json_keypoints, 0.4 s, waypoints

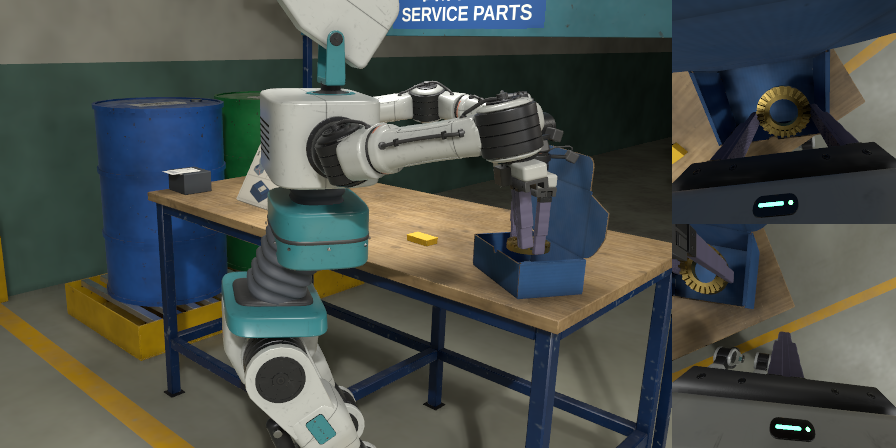R 414 -215 163, 17 1 -99, 2 -100 0, 0. L 518 -30 101, 0 0 -100, 2 -100 0, 95. Base. Camera -214 -1389 542, 20 94 -26, 98 -21 1
{"right": {"points": [393.7, -215.8, 280.9, 414.2, -205.1, 162.7, 414.6, -225.1, 162.7]}, "left": {"points": [518.2, -30.4, 221.3, 519.0, -87.5, 101.1, 516.9, 27.4, 101.5]}, "base": [0.0, 0.0, 0.000]}

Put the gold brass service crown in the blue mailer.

{"right": {"points": [394.1, -215.9, 280.8, 414.5, -203.6, 162.6, 414.9, -226.7, 162.5]}, "left": {"points": [518.9, -29.9, 155.6, 519.1, -82.0, 35.4, 518.1, 23.1, 35.8]}}
